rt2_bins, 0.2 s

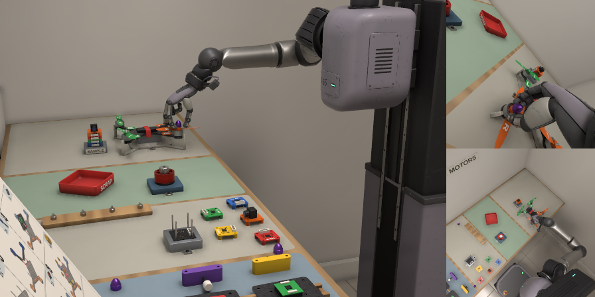R 367 -427 73, -2 1 -100, 99 -15 -2, 18, tips 14 24 104, 20 54 105, 4 55 105, -8 36 48. Base. Camera 725 1150 523, -28 -91 -31, -95 30 -1

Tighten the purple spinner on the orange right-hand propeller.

0 128 129 128 128 128 205 203 128 128 128 128 128 128 128 128 128 128 128 128 128 128 128
